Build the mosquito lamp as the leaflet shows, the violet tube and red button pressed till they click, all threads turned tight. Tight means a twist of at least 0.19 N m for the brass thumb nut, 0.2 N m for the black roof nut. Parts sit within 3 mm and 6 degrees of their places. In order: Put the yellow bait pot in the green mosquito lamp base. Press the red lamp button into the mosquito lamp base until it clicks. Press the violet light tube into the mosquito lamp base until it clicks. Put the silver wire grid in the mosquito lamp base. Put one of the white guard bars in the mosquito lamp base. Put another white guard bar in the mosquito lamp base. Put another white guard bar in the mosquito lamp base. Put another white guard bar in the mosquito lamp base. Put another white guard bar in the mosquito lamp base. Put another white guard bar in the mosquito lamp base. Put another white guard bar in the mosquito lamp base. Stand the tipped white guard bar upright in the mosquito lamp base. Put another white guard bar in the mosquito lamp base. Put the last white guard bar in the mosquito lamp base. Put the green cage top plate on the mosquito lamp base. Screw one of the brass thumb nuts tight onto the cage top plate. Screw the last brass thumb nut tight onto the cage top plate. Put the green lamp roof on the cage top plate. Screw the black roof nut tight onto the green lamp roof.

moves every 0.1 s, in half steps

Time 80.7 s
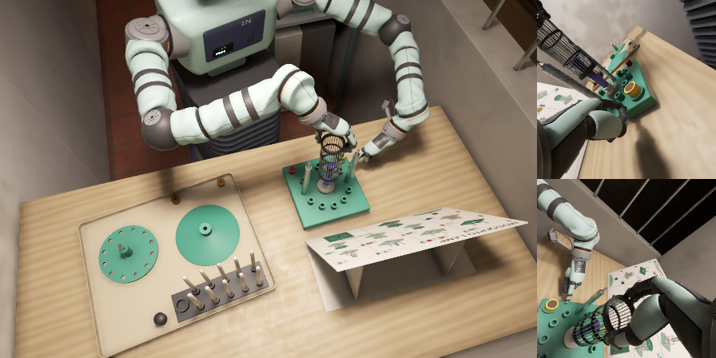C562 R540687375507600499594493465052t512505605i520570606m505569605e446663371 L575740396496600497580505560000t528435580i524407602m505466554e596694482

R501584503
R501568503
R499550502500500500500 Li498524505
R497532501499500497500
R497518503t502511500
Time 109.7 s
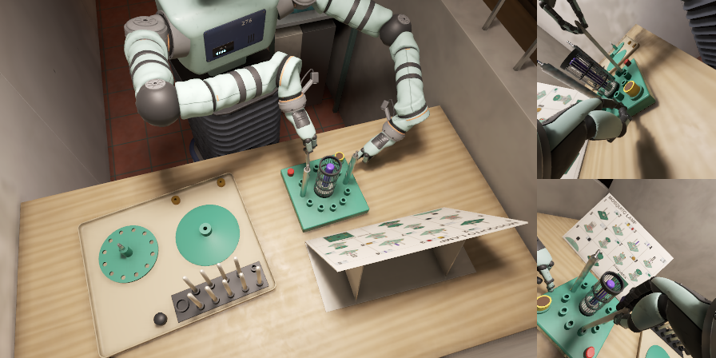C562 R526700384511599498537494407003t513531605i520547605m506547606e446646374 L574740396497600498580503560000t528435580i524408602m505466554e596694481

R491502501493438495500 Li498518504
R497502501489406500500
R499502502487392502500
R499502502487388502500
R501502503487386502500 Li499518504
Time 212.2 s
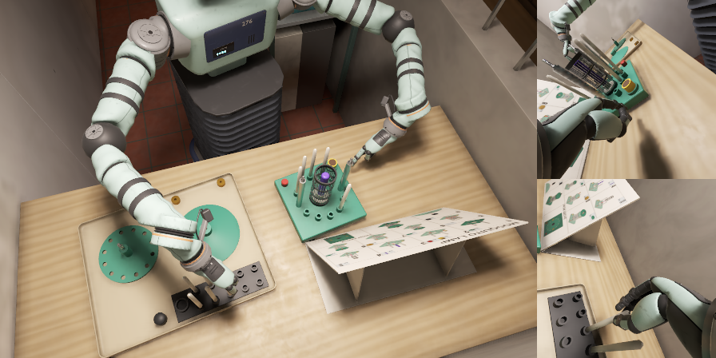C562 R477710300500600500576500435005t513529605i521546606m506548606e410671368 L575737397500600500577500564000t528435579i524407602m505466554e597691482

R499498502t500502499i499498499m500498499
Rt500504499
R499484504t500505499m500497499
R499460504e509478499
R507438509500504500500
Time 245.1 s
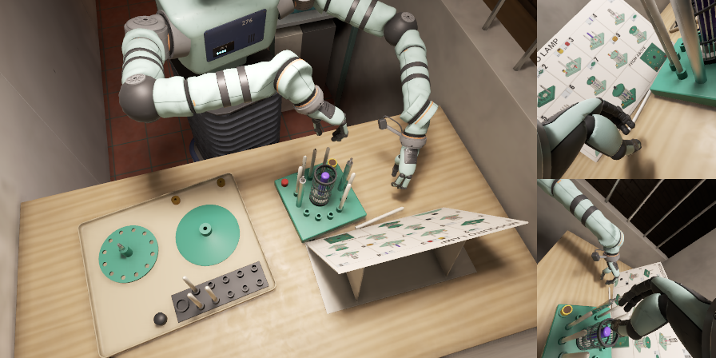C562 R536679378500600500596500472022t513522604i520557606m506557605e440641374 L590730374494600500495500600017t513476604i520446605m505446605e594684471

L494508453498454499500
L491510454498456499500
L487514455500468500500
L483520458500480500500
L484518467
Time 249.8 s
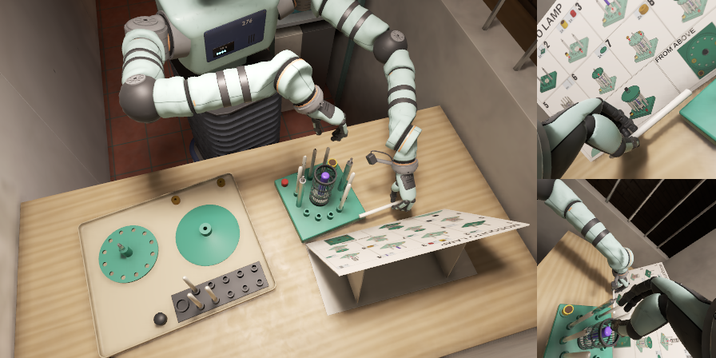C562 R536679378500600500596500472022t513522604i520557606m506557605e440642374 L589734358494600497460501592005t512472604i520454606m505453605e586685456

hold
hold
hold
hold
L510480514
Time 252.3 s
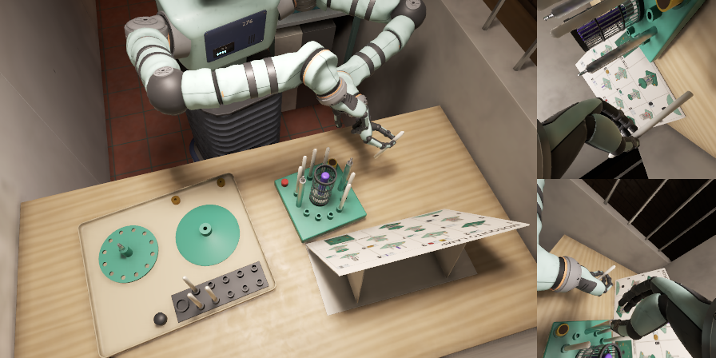C562 R550678384499600500596501471022t513522604i520557606m506557605e453641379 L581704391593527475526501597005t512472605i520455606m505453605e597673474

R562494529501502498500 L463502531490516464500
R562494529501504498500 L464500528492510476500
R561494526 L471498521496504488500e498512495
R558502527498502499500 L483498513499502496500
R556514529
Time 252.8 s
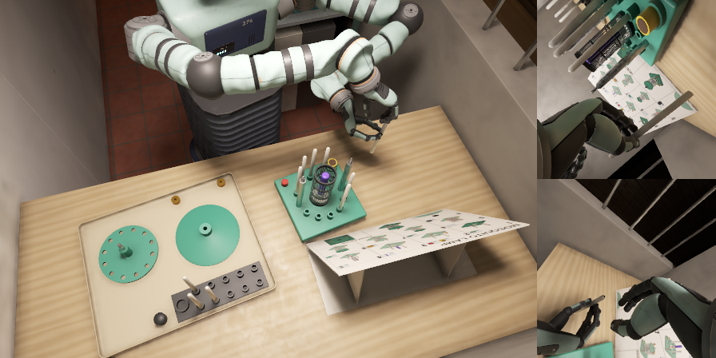C562 R567679391499600500595501468022t513522604i520557606m506557605e470642390 L574704396594511467533501594005t512472605i520455606m505453605e597677474

R549524524499502497500
R537530520
R522526514499502497500
R513518511 L496496501
R504508506
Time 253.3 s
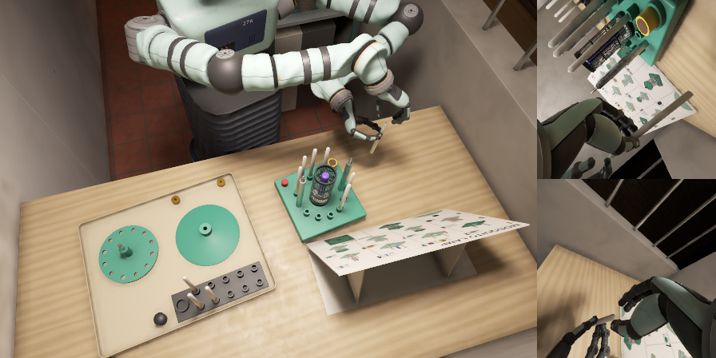C562 R576686396500600500594500467022t513522604i520557606m506557605e480647397 L574704396594511467533501594005t512472605i520455606m505453605e597677474

hold
hold
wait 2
Lt502493498i499504498m500502499
L496496501
hold
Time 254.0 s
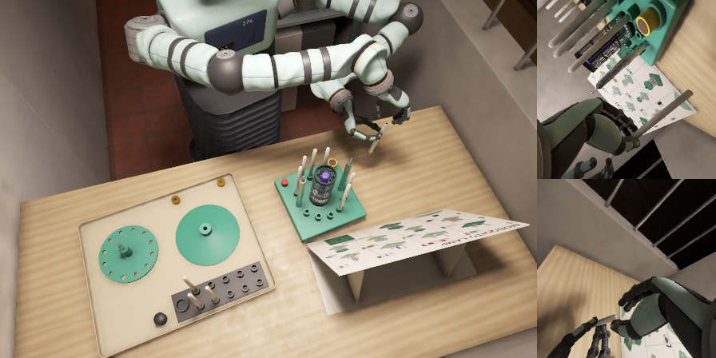C562 R576686395500600500594500467022t513522604i520557606m506557605e480648397 L574704396594511467533501594005t512471605i520455605m505453605e597677474

hold
hold
R497510497512500502500
R497522490520500503500
R498526495514500503500
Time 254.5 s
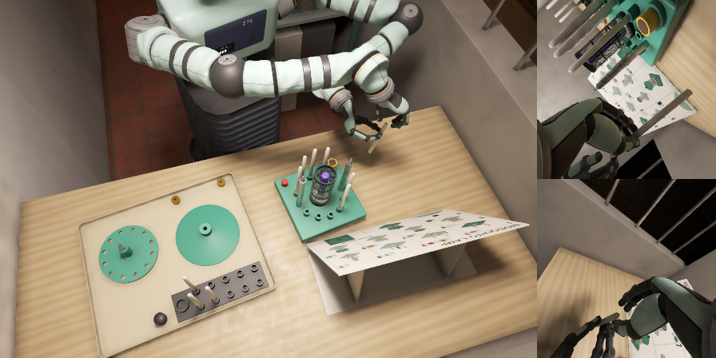C562 R576690394498600509594505467022t513522604i520557606m506557605e481651396 L574704396594511467533501594005t512471605i520455605m505453605e597677474

R496526501e504516499
R496522505e500508500
R496516505501500498500
R495508502
hold
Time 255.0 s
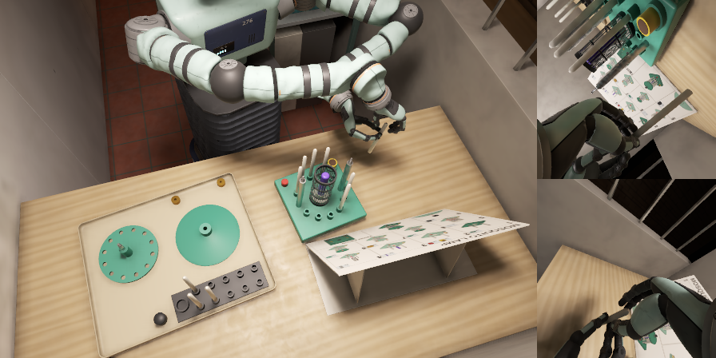C562 R576695395498599510594505467022t513522604i520557606m506557605e480653395 L574704396594511467533501594005t512471605i520455605m505453605e597677474

hold
hold
Rt500503500i500496500m500497500
Rt500505500i500494500m500494500
Rt500505500i500494500
Rt500505500i500494500m500494500
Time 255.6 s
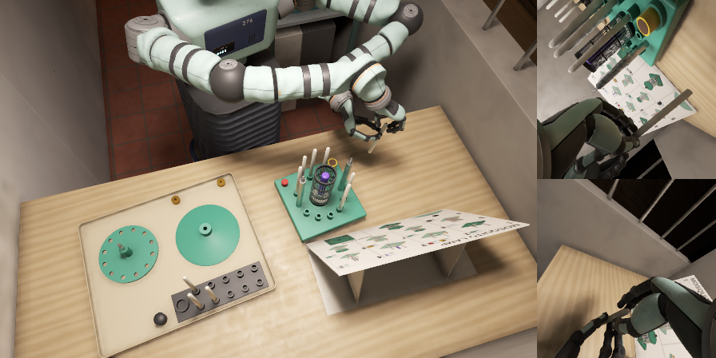C562 R576695395498599510594505467014t513526604i520552606m506552606e480653395 L574704396594511467533501594005t512471605i520455605m505453605e597677474

Rt500504500i500494500m500494500
Rt500504500i500494500m500494500
Rt500504500i500493499m500494499
Rt500501499i500497499m500499499
Rt500504499i499498499m499499499
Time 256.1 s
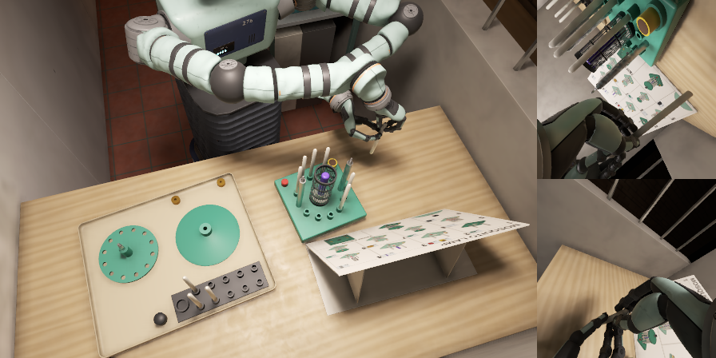C562 R576695395498599510594505467004t513529605i521544606m506546606e480653395 L574704396594511467533501594005t512471605i520455605m505453605e597677474

hold
hold
Lt500495498i499503499
Lt500498500i500501500m500501500
Lt500501500i500499500m500499500
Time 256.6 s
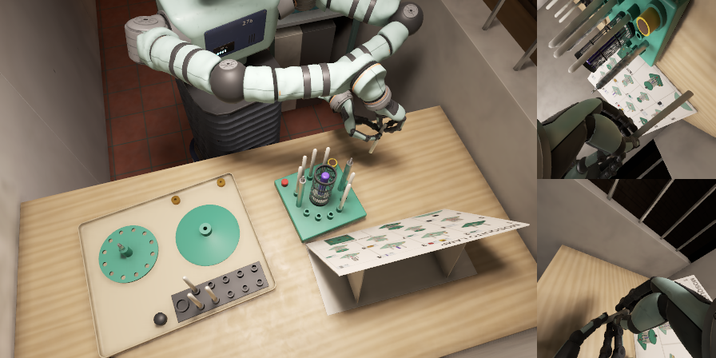C562 R576695395498599510594505467004t513530605i520545606m505547605e480653395 L574704396594511467533501594006t512472605i520454606m505453605e597677474

Li500499500m500498500
Lt500502500i500498500m500498500
Lt500502500i500497500m500497500
Lt501505500i500493500m500494500
Lt501509500i500487500m500489500
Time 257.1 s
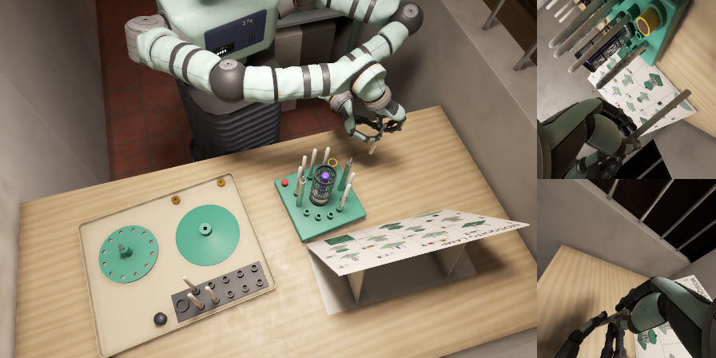C562 R576695395498599510594505467004t513530605i520545606m505546605e480653395 L574704396594511467533501594013t512475605i520450606m505449605e597677474

hold
Lt500504500
hold
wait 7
L496496501
L483496505
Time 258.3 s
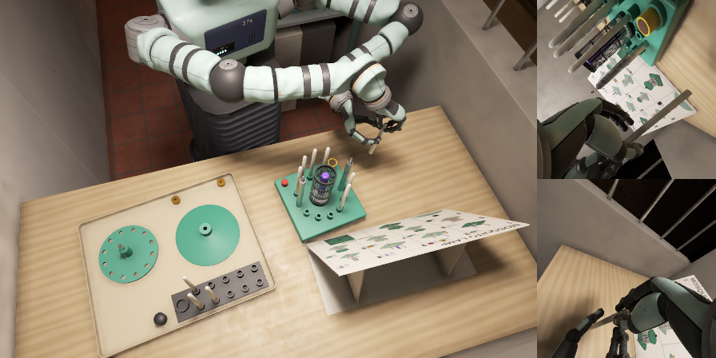C562 R576695395498599510594505467004t513530605i520545606m505546605e480653395 L574704396594511467533501594030t512482605i520439606m505439605e597677474

L471494511
L458492515
L447490517
L446490519
L454492515
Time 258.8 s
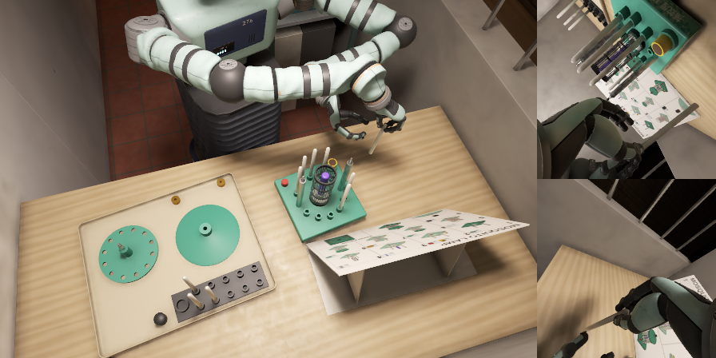C562 R576695395498599510594505467004t513530605i520545606m505546605e480653395 L563703400594511467533501594030t512482605i520439606m505439605e593685469

L473494509
hold
hold
hold
R496464501
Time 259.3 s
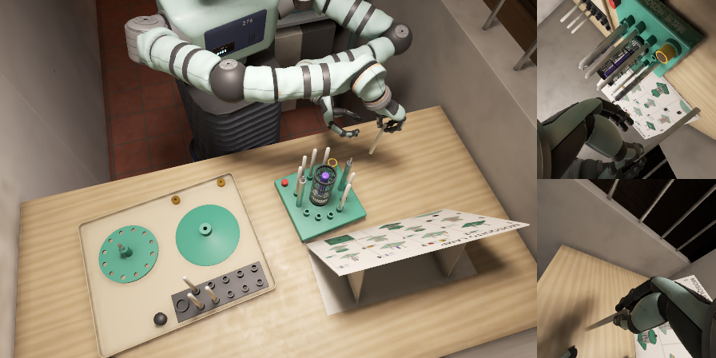C562 R576694395498599510594505467004t513530605i520545606m505546605e480653395 L560703401594511467533501594030t512482605i520439606m505439605e592688467

R494430498
R487410489500502500500t500503499
R480402480498502499500
R471408464498504499500t500502499
R461420450496506501500 L497498501501498503500
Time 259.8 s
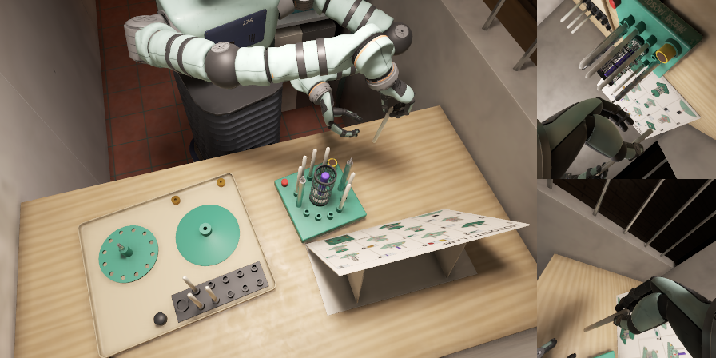C562 R572670388498600509593505465004t512530604i520545606m505546605e479643398 L560703401594511468533501595030t512482605i520439606m505439605e592688467

R451434435496508501500 L508502503506490519500e499504502
R445446429496508499500 L518504504510480536500e502510507
R442454426494508500500 L523504506512476545500e500514511
R440460425494508500500 L523506506509476546500e502512511
R441468423496510501500 L524506504506476547500
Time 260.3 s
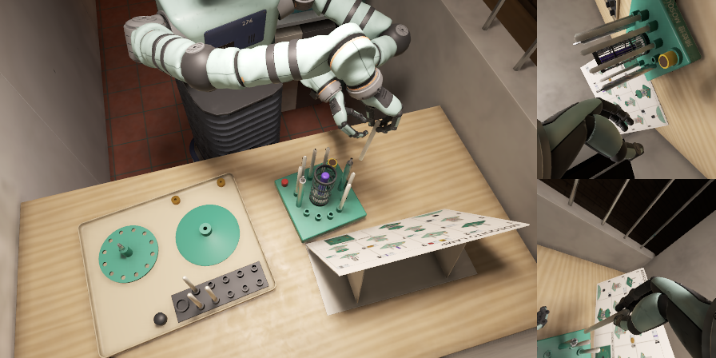C562 R557658368500600504591502458004t512529604i520545606m505546605e469637391 L566706402587547488513501599030t512482605i520439606m505439605e592691470

R441478421496510501500 L526506503505476546500
R446504427494508500500e460504470 L527506501503476546500
R450534437494506500500 L527508501502476547500
R463564457496504501500 L528508499498476546500
R477584475 L529508498496476545500
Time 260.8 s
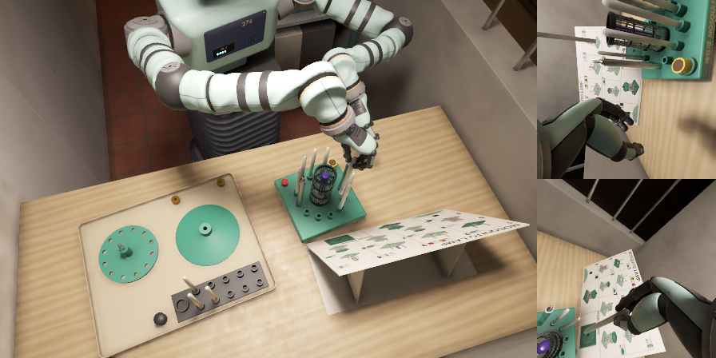C562 R545667350500600500588500452004t512529604i520545606m505546605e457640381 L573710403558581506490501599030t512482605i520439606m505439605e595691475

R489592490500502500500 L529510498494476547500
R496590501 L530510498492478546500
R497578503 L531510496488478545500
R497562503 L529510496486476544500
R497544503 L527512495486476544500
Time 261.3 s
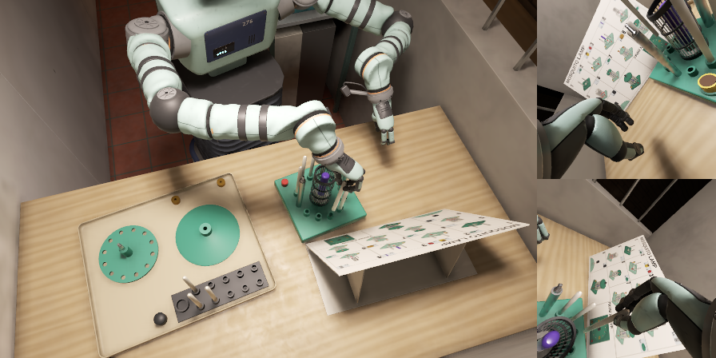C562 R545689350500600500587500451004t512529604i520545606m505546605e452651375 L581715401516599505467500595030t512482605i520439606m505439605e597693484

R497528501e503512499 L525514496485480541500
R497514503 L507524505491504524500
R497500503 L484532514495530507500
L475534516498540499500
L475536516501542498500
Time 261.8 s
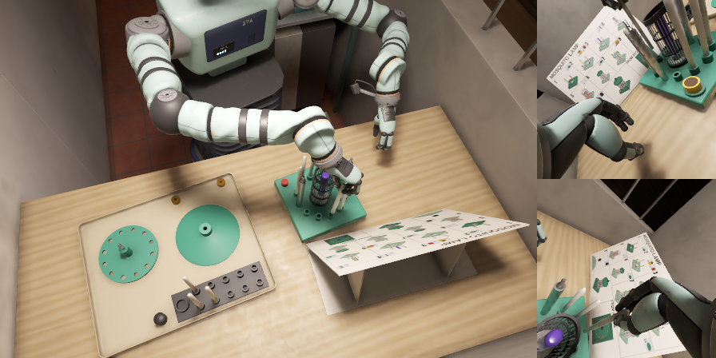C562 R545692350500600500587500451004t512529604i520545606m505546605e451652375 L580723403501600500484500599030t512482605i520439606m505439605e596699494

L475538516500544500500
L476536515500544500500
L478532513500538500500
L481524512500530500500
L488512509500518500500
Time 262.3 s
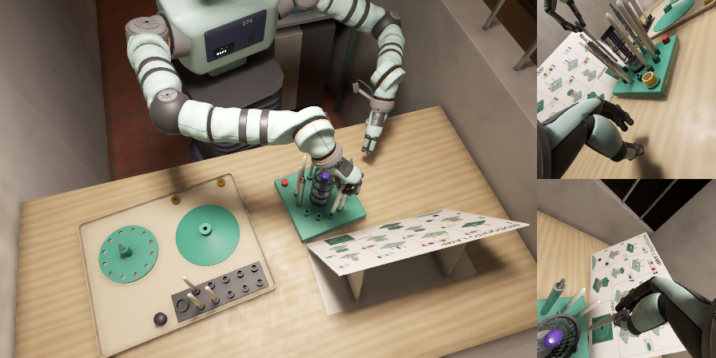C562 R545692350499600500587500451004t512529604i520545606m505546605e451652375 L574733407500600500518500598030t512482605i520439606m505439605e594705499

Le495510496
hold
hold
R500516506
R505532510
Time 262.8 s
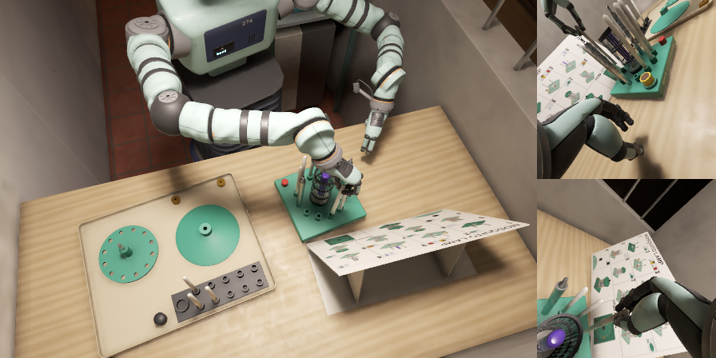C562 R545695350499600500587501451004t512529604i520545606m505546605e451653374 L574733407500600500519500598030t512482605i520439606m505439605e594706499

R504530508
R499520504
R496514501
R497508503498500499500
R501504515489500500500
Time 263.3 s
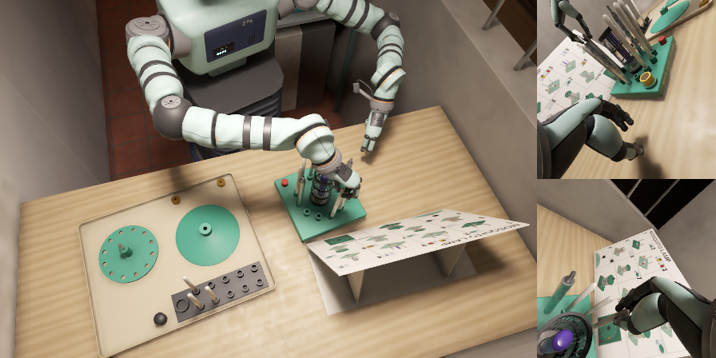C562 R546700351499600498587500451004t512529604i520545606m505546605e452656374 L574733407500600500519500598030t512482605i520439606m505439605e594706499

R503502527482502504500
R503500527482512504500
R502500518487530502500
R499500508491562495500
R495500502495592490500
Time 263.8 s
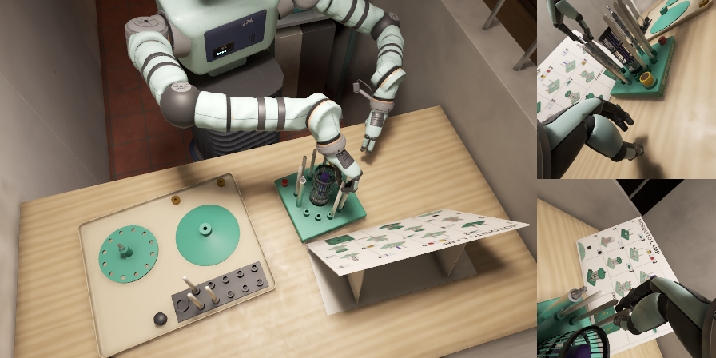C562 R547701355496599487565493424004t512530604i520545605m505546605e457650378 L574733407500600500519500598030t512482605i520439606m505439605e594706499

R494498500497608486500e574472554
R493498502495612485500
R491496501493612485500
R487496502495604483500
R467496492507566475500
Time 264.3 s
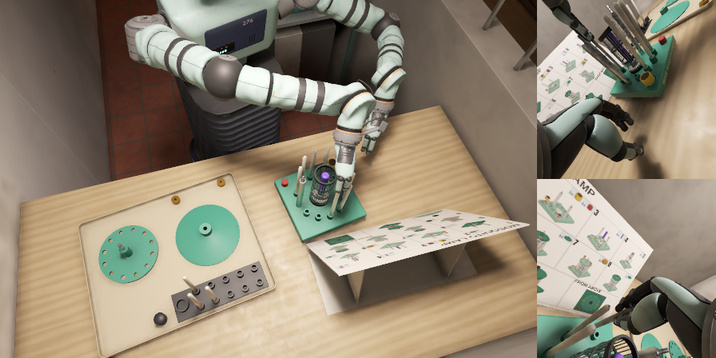C562 R545701355499599488472488405004t512530604i520545605m505546605e477648394 L575733407500600500519500598030t512482605i520439606m505439605e594706499

R450496484513514469500
R460498488507456481500
R484498498496410501500
R500498506488390510500
R505498508485388512500e421526454 L501498503
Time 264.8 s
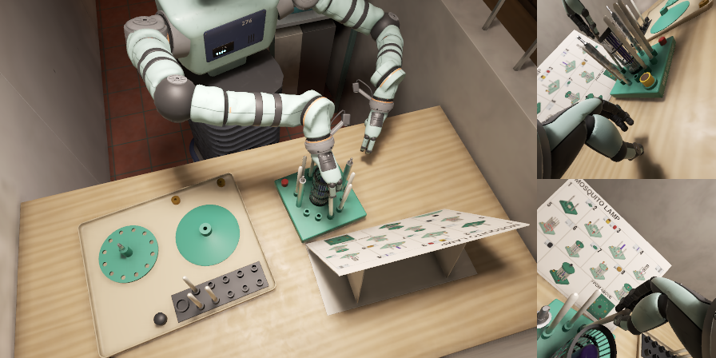C562 R540701354511599492533489406004t512530604i520545605m505546605e455646378 L574733407500600500519500598030t512482605i520439606m505439605e594706499

R505498508485388512500e426530463
R502498505487392512500e443536471
R505496493496422511500
R512494483507458511500
R517496483512482513500
